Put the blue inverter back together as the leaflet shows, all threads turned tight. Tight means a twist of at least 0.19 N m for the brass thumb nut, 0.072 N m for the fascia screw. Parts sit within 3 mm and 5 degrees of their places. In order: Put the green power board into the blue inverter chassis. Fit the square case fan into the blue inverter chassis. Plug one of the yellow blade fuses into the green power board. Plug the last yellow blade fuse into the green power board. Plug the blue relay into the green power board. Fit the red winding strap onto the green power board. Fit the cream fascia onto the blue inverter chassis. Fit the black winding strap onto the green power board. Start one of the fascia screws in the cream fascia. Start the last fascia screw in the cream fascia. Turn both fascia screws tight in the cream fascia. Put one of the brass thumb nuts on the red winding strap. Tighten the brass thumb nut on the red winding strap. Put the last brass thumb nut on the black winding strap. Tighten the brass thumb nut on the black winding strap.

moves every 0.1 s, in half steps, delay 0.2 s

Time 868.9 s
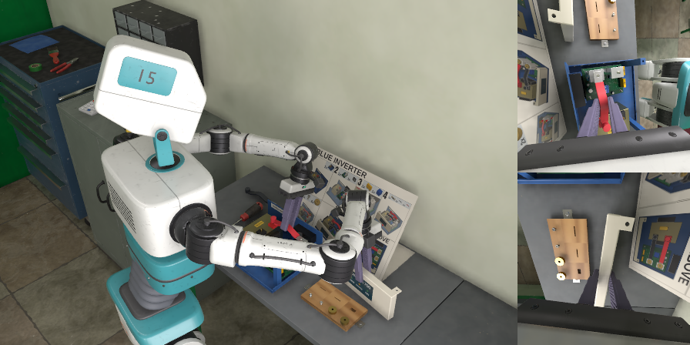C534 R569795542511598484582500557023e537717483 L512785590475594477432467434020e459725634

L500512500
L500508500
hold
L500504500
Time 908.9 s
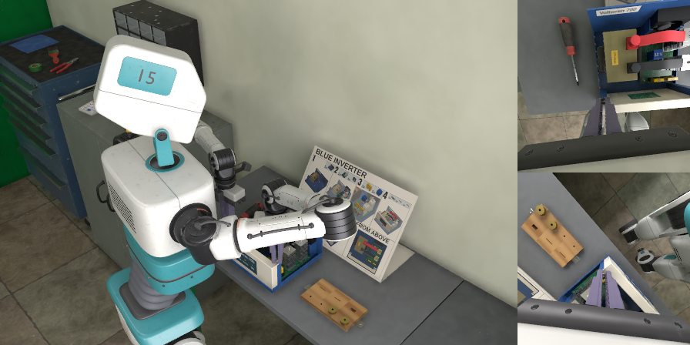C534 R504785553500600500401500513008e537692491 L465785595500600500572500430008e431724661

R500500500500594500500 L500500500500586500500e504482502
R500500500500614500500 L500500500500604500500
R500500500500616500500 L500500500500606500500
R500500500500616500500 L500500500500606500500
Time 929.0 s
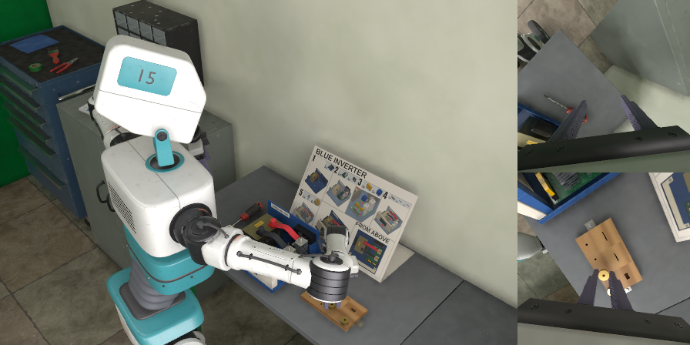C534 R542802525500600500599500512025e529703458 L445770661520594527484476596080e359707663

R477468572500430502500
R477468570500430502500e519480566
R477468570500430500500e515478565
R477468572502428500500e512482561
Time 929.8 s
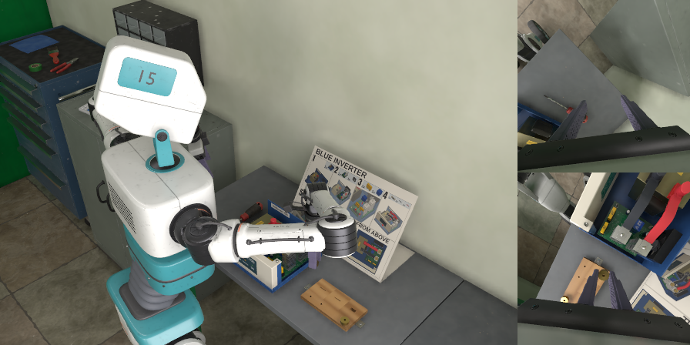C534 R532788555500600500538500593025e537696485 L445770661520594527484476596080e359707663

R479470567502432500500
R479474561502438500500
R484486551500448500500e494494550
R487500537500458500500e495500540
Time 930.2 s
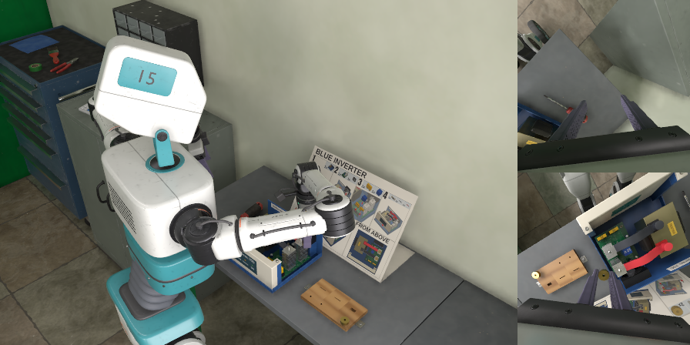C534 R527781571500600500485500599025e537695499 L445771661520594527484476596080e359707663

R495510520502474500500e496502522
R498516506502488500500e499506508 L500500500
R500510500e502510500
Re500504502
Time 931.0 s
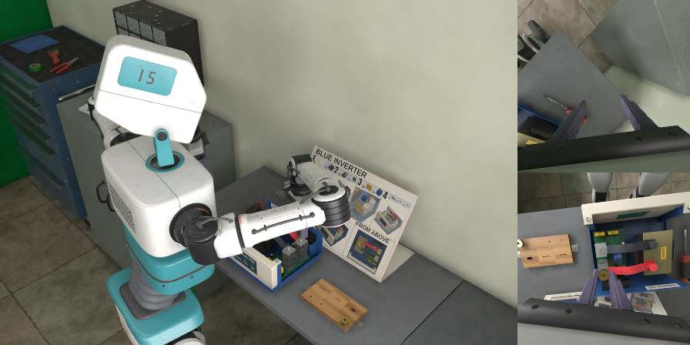C534 R524782579500600500453500588025e536695507 L445771661520594527484476596080e359707663

R502514498498500500500
R500510500
R500508500
R500508500
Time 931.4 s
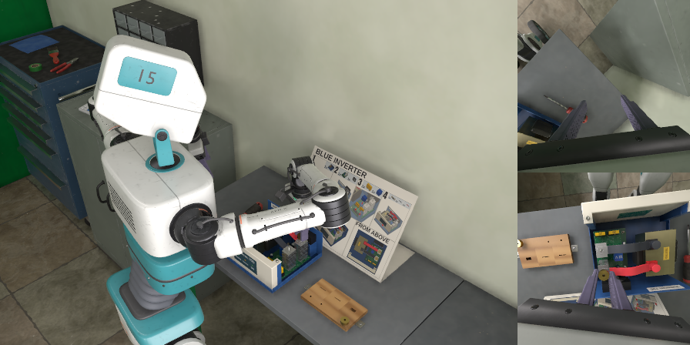C534 R524784579500600500453500588025e536696508 L445771661520594527484476596080e359707663

R500508500
R500508500
hold
R500502500
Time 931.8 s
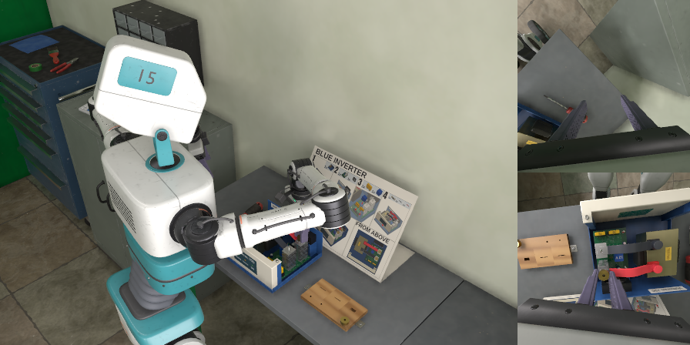C534 R524786579500600500453500588025e536697508 L445771661520594527484476596080e359707663

hold
hold
R500502500500548500500
R500502500500596500500
R500502500500612500500e498488502
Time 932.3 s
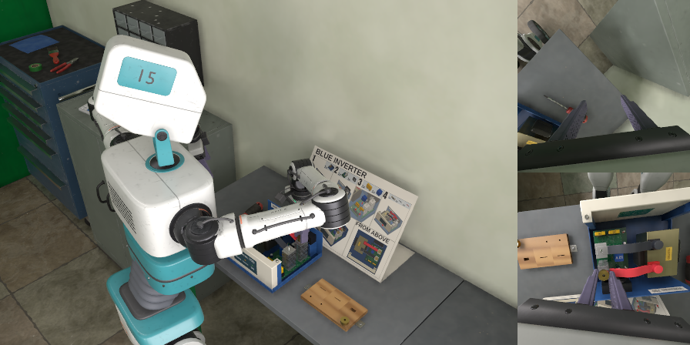C534 R524786579500600500458500591025e536698508 L445771661520594527484476596080e359707663

R500502500500614500500
R500502500500614500500
R500502500500614500500
R500502500500612500500
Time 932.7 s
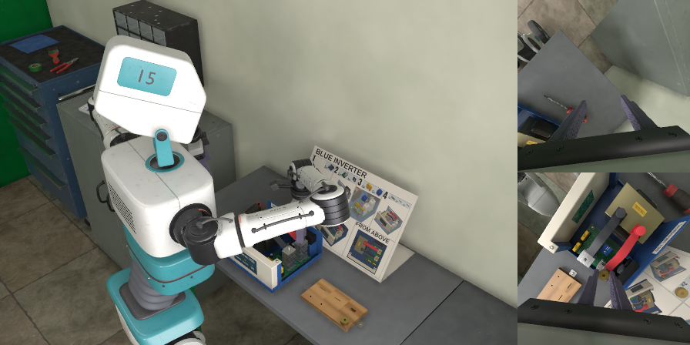C534 R524786579500600500540500592025e536696509 L445771661520594527484476596080e359707663

R500502500500612500500
R500502500500614500500e498488504
R500502500500614500500
R500502500500612500500
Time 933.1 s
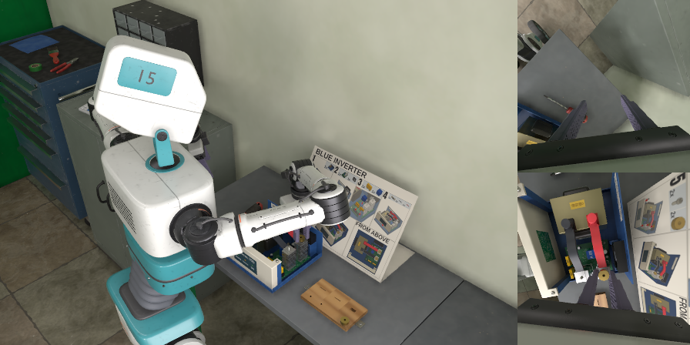C534 R524786579500600500596500529025e536695509 L445770661520594527484476596080e359707663

R500502500498612500500
R500502500498614500500e495486508
R500502500500614500500
R500500500500612498500
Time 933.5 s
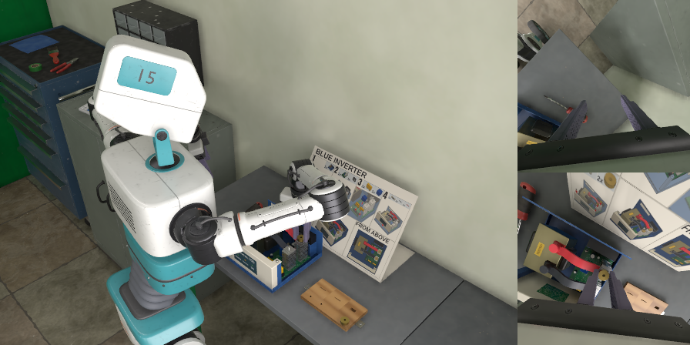C534 R524786579500600500584500446025e535693510 L445771661520594527484476596080e359707663

R500500500500612500500
R500500500500614500500e493482510
R500500500498614500500
R500500500498612500500
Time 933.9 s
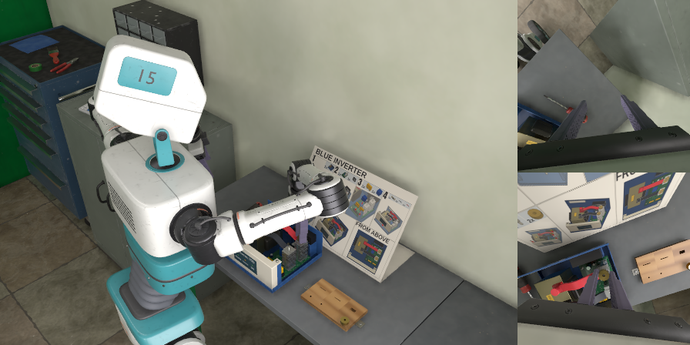C534 R524786579500600500513500401025e534690510 L445771661520594527484476596080e359707663

R500500500498612500500
R500500500498614500500
R500500500500606500510
R500500500500566500506
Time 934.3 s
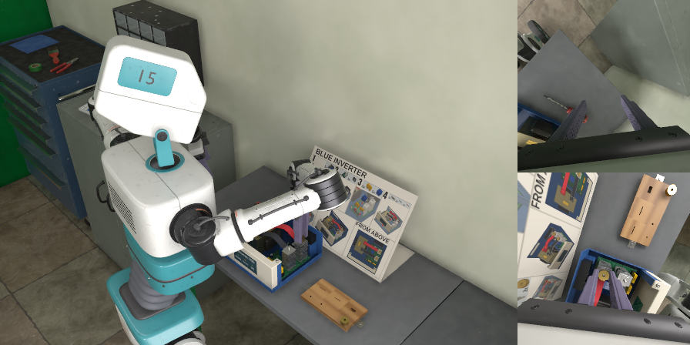C534 R524786579500600500433500426025e533687512 L445770661520594527484476596080e359707663

R500500500498524500500
hold
hold
hold
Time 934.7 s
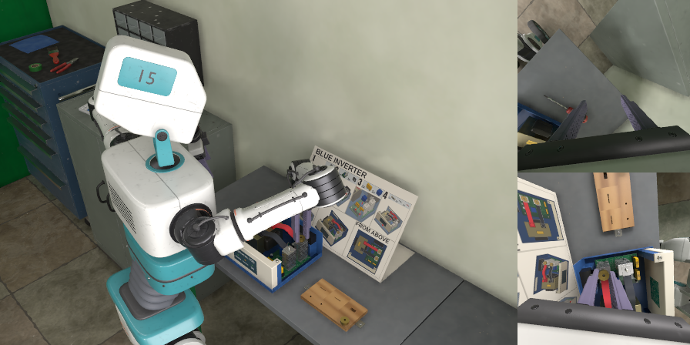C534 R524786579500600500409500459028e532685513 L445770661520594527484476596080e359707663

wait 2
R500502500500450500500
R500502500500400500500
R500500498500386502500e504510494
R500500500500384502500
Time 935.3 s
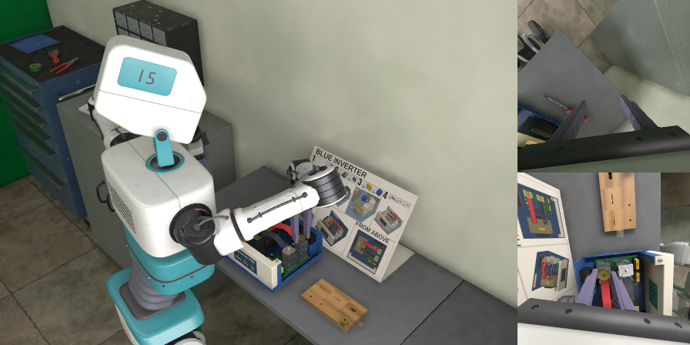C534 R524786579500600500417500445031e532686513 L445771661520594527484476596080e359707663

R500500500500384500500
R500500500500384500500
R500500500502384500500
R500500500500384500500
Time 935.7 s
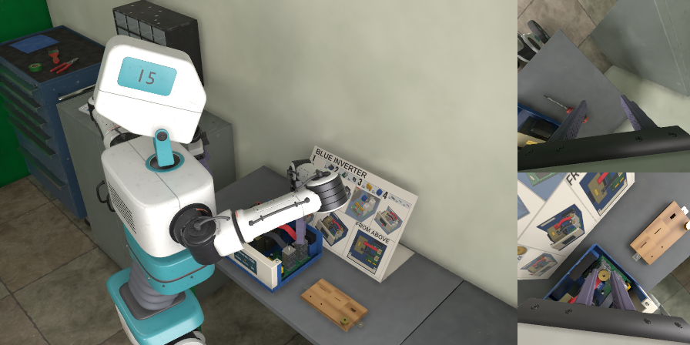C534 R524787579500600499490499401031e534689512 L445771661520594527484476596080e359707663

R502500500500384500500
R500502500500384500500e502508496
R500500500500384500500
R500500500500384500500
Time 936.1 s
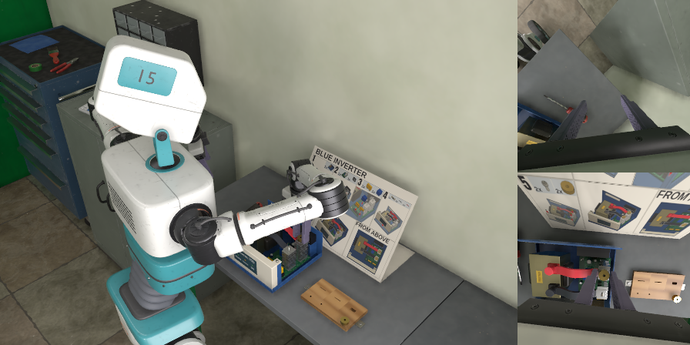C534 R524787579500600500571500429031e535692510 L445771661520594527484476596080e359707663

R500500500500384502500
R500500500500384502500e502508498
R502500500500384500500
R500502500500382500500
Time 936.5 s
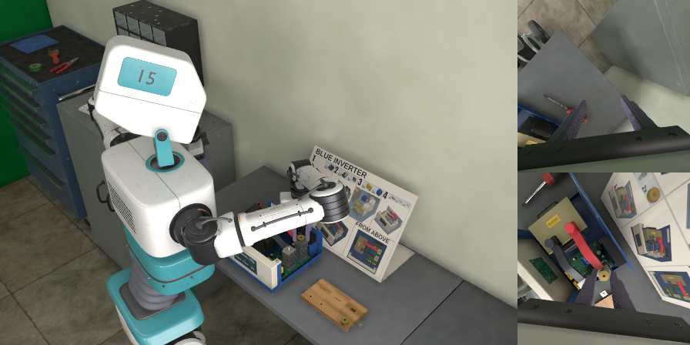C534 R524787579500600500599500511031e535695509 L445771661520594527484476596080e359707663

R500502500500382500500
R500500500500384500500e500502500
R500500500500384500500
R500500500500384500500
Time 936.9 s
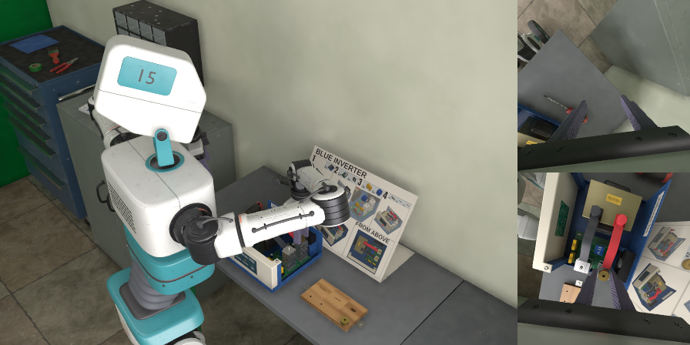C534 R524787579500600500554500584031e536697509 L445771661520594527484476596080e359707663

R500500500500384500500
R500500500500384500500
R500500500498384500500
R500500500498392500469e500500502
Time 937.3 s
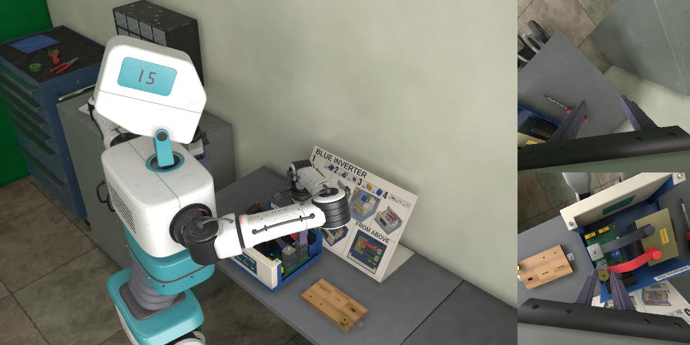C534 R524787579500600500468500595031e536698508 L445770661520594527484476596080e359707663

R500502500500432500500
hold
hold
R500500500
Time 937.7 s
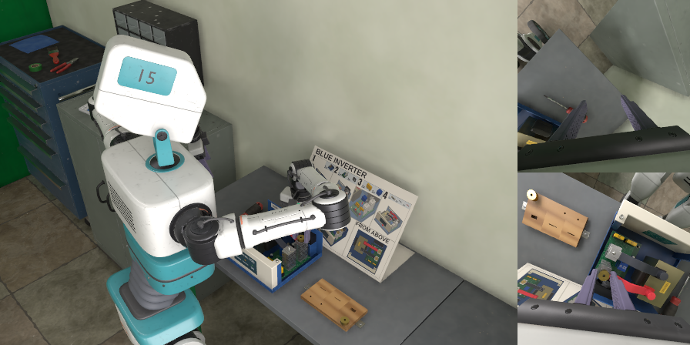C534 R524787579500600500413500549031e536699508 L445770661520594527484476596080e359707663

hold
R500500500500508500500
R500500500500550500500
R500500500500594500500
R500500500500612500500e498490504
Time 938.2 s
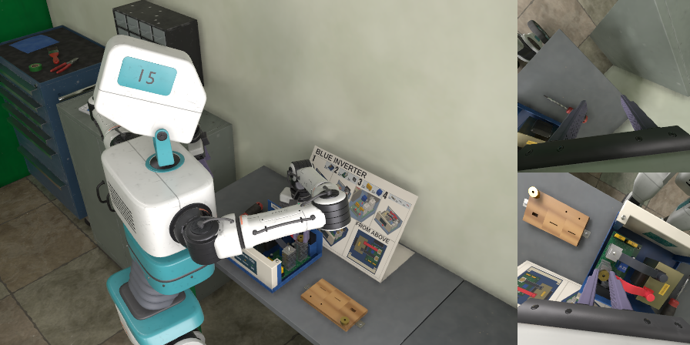C534 R524787579500600500414500550024e536699508 L445771661520594527484476596080e359707663

R500500500500616500500
R500500500500618500500
R500500500500618500500
R500500500500616500500
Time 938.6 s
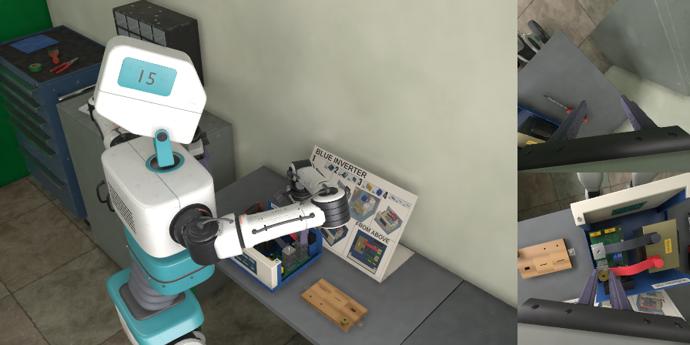C534 R524787579500600500475500597024e536698509 L445771661520594527484476596080e359707663

R500500500500616500500e498486502
R500500500500618500500
R500500500500618500500
R500500500500618500500
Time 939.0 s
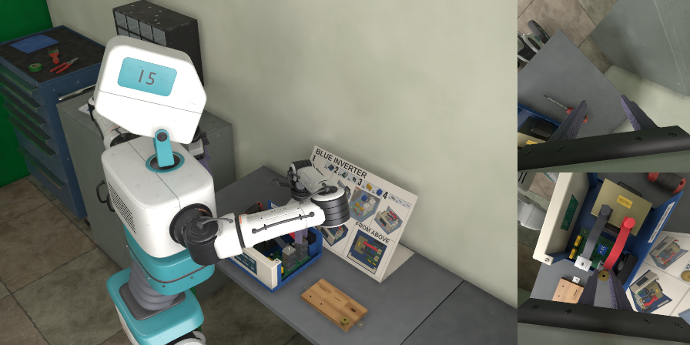C534 R524787579500600500560500580024e536696509 L445770661520594527484476596080e359707663

R500500500500618500500
R500500500500616498500e498488504
R500500500500616500500
R500500500500618500500
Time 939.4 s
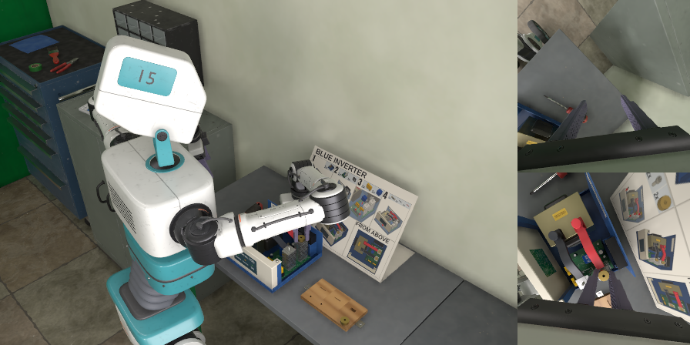C534 R524787579500600500600500502024e535695509 L445771661520594527484476596080e359707663

R500500500498618500500e496486506
R500500500498616500500
R500500500500616498500
R500500500500618498500e496484506
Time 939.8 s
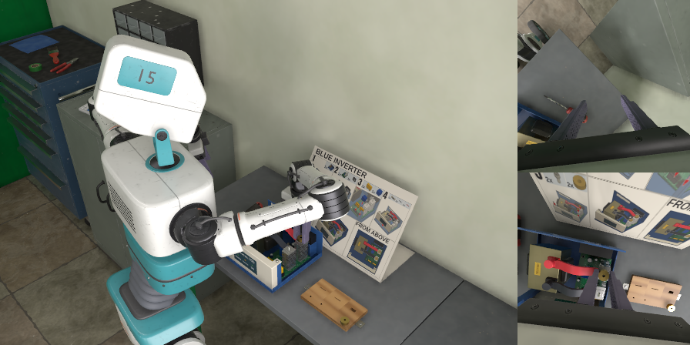C534 R524787579500600500555500417024e535691510 L445771661520594527484476596080e359707663

R500500500498618500500
R500500500500618500500
R500500500500616500500e493484510
R500500500498616500500
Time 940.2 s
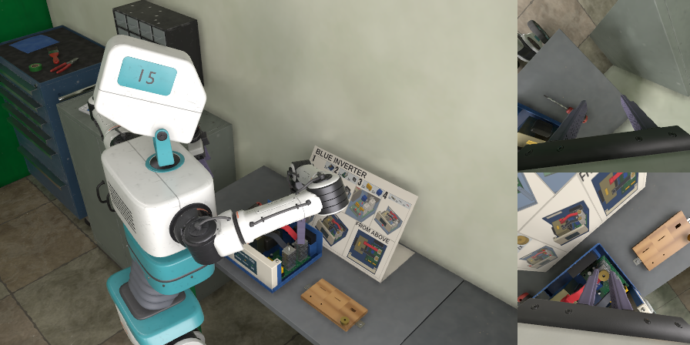C534 R524787579500600500480500402024e534689511 L445770661520594527484476596080e359707663

R500500500500610500510
R500500500500570500507
hold
R500500500500504500500
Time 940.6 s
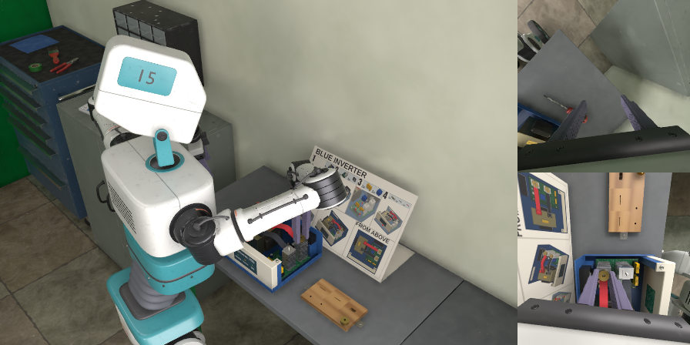C534 R524787579500600500412500452024e533686513 L445771661520594527484476596080e359707663

hold
hold
hold
hold
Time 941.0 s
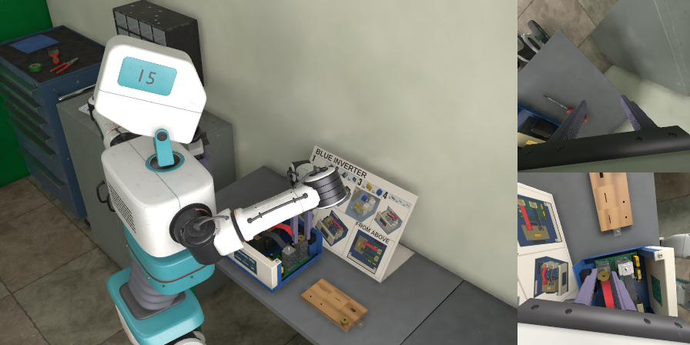C534 R524787579500600500407500462031e532685513 L445771661520594527484476596080e359707663

hold
R500500500500454500500
R500500500500408500500
R500500500500392500500e504512496
R500500500500392500500
R500500500500392500500
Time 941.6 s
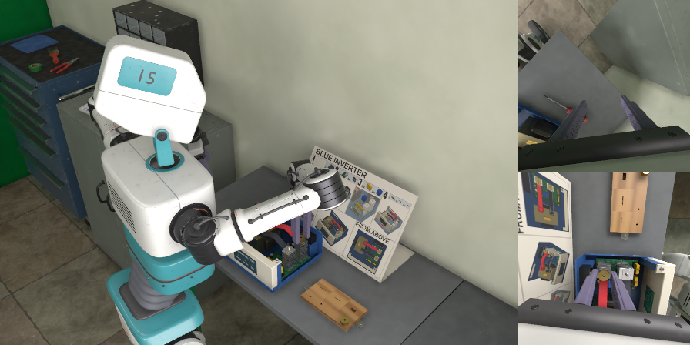C534 R524787579500600500426500433031e533687512 L445771661520594527484476596080e359707663

R500500498500392500500
R500500500500392500500
R500500500500392500500
R500500500500392500500e502508498
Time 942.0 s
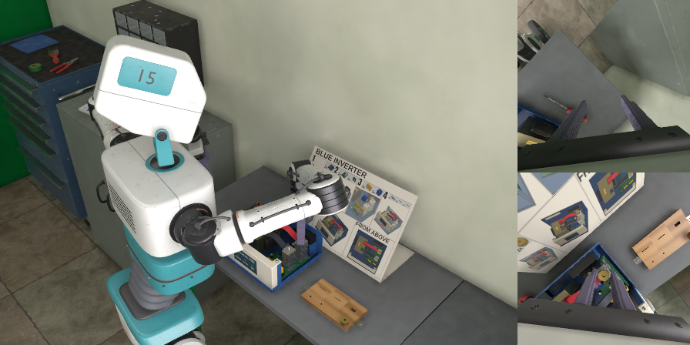C534 R524787579500600500499500400031e534690511 L445771661520594527484476596080e359707663

R500500500500392500500
R500500500500392500500
R502500500500392500500
R500500500500392500500e502508496
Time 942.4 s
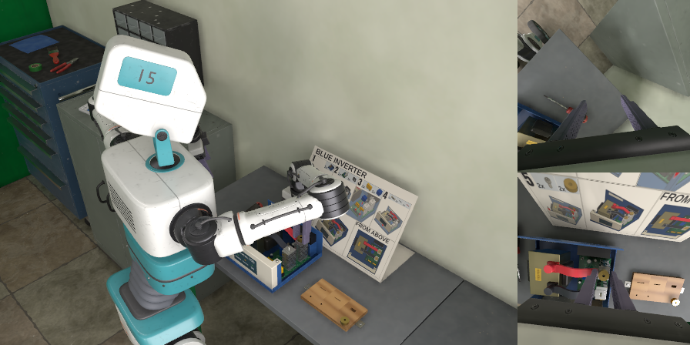C534 R524787579500600500573500432031e535692510 L445770661520594527484476596080e359707663

R500500500500392500500
R500500500500392500500
R500500500500392500500e500502500
R500500500500392500500
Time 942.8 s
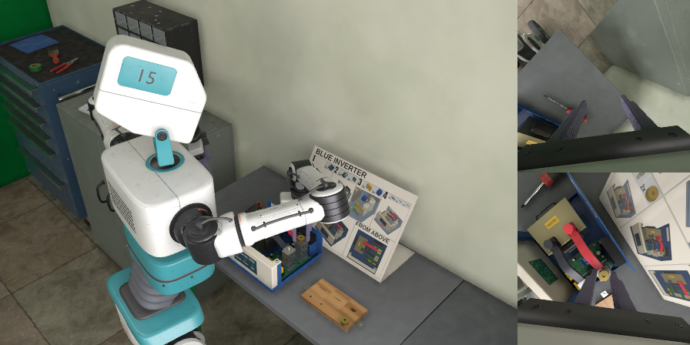C534 R524787579500600500600500508031e535695509 L445771661520594527484476596080e359707663

R500500500500392500500
R500500500500392502500
R500500500498392500500
R500500500500392500500
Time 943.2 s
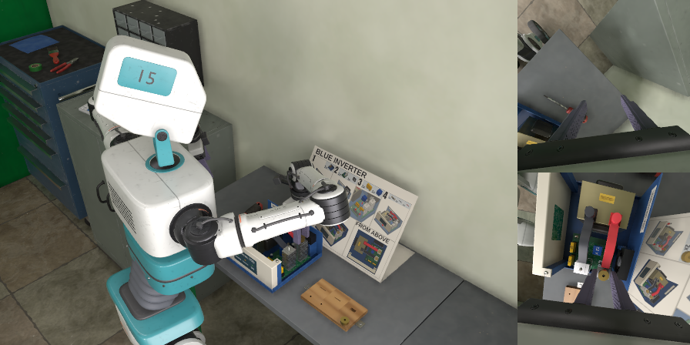C534 R524787579500600500561500579031e536696509 L445771661520594527484476596080e359707663

R498500502500390500500e500500500
R500500500500392500500
R500500500500392500500
R500500500500392500500
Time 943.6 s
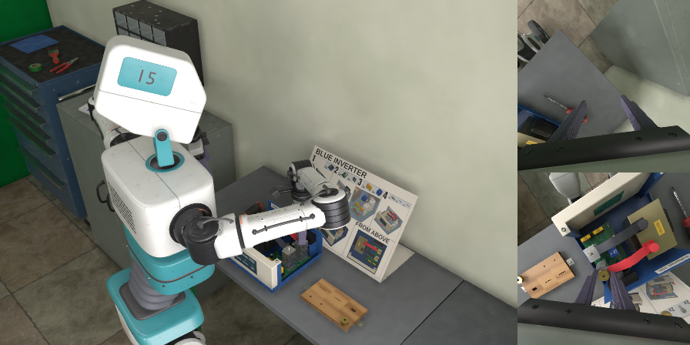C534 R524787579500600500472500596031e536698508 L445770661520594527484476596080e359707663

R500500500500400500469
R500500500498438500500
R502500500500478500500
R500500500500496500500
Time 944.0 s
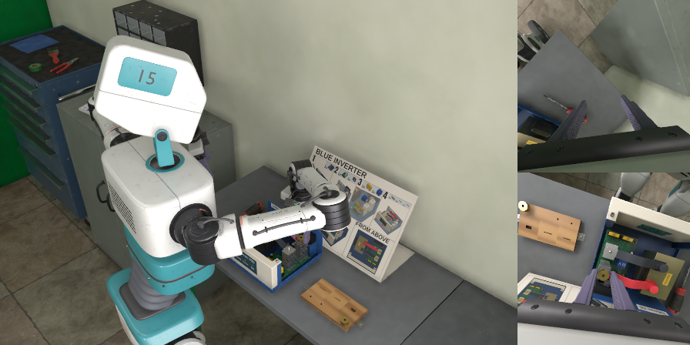C534 R524787579500600500417500556031e536699508 L445771661520594527484476596080e359707663

hold
hold
R500500500500508500500
R500500500500550500500e500494502
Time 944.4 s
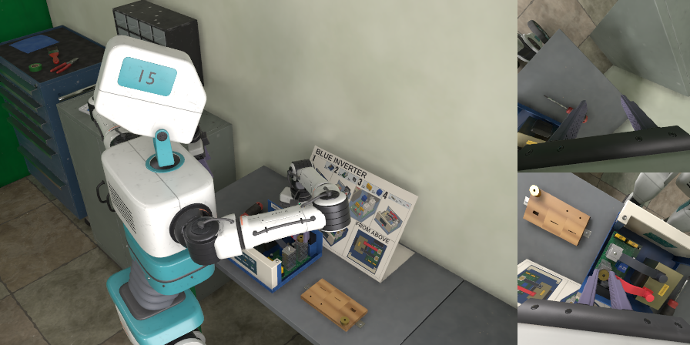C534 R524787579500600500412500547024e536700508 L445771661520594527484476596080e359707663

R500500500500594500500
R500500500500614500500
R500500500500618500500e498490502
R500500500500616500500
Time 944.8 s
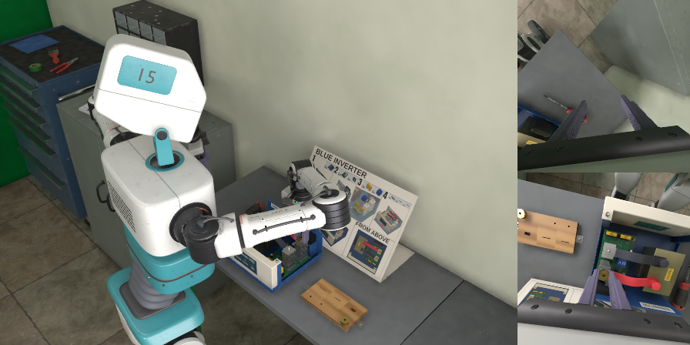C534 R524787579500600500435500576023e536699508 L445770661520594527484476596080e359706663

R500500500500616500500
R500500500500618500500
R500500500500618500500e498490504
R500500500500616500500
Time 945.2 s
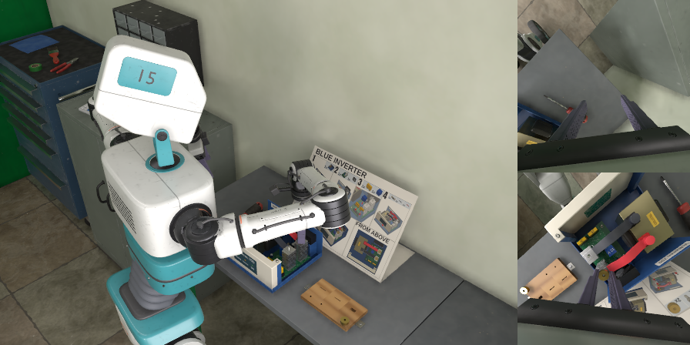C534 R524787579500600500519500598023e536697508 L445771661520594527484476596080e359707663

R500500502500616500500
R500500502500618500500
R500500500500618500500e498488504
R500500500500618500500
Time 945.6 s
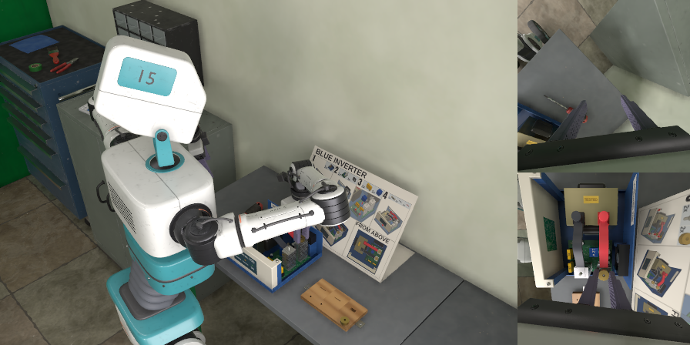C534 R524787579500600500589500547023e536696509 L445770661520594527484476596080e359707663

R500500500500618500500
R500500500500616500500e495486508
R500500500500616500500
R500500500498618500500
